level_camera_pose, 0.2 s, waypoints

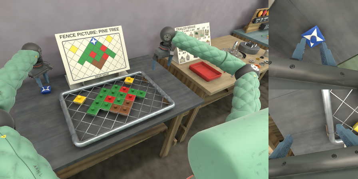R 214 560 898, 0 100 0, -88 0 -47, 110. L -497 641 761, 0 100 0, -42 0 -91, 36. Base. Camera 710, 5 65 76, 100 -7 0
R554640475500600500412500453110 L376660440500600500458500409036 B500500500

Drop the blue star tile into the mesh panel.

L376666440500600500458500409036
